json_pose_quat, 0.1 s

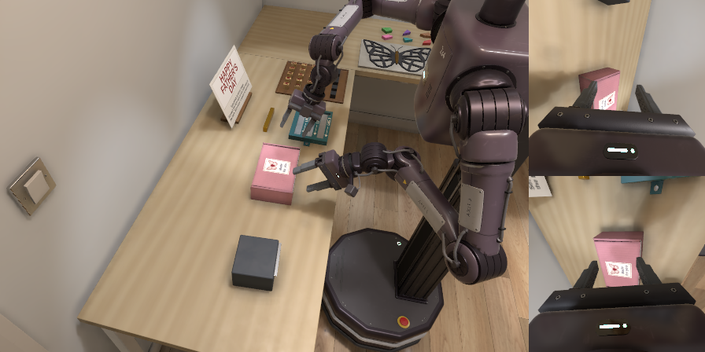R 461 -91 158, 34 14 -93, -94 0 -34, 70. L 399 130 157, 82 2 -57, 57 1 82, 70. Base. Camera 389 851 939, 12 -67 -74, -98 -20 2
{"right": {"position": [0.461, -0.091, 0.158], "rotation": [0.172, -0.702, 0.687, -0.073], "gripper": 0.070}, "left": {"position": [0.399, 0.130, 0.157], "rotation": [0.323, 0.621, 0.633, 0.330], "gripper": 0.070}, "base": [0.000, 0.000, 0.000]}

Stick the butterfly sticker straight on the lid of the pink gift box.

{"right": {"position": [0.460, -0.099, 0.161], "rotation": [0.184, -0.701, 0.684, -0.082]}, "left": {"position": [0.400, 0.131, 0.157], "rotation": [0.324, 0.620, 0.633, 0.331]}}
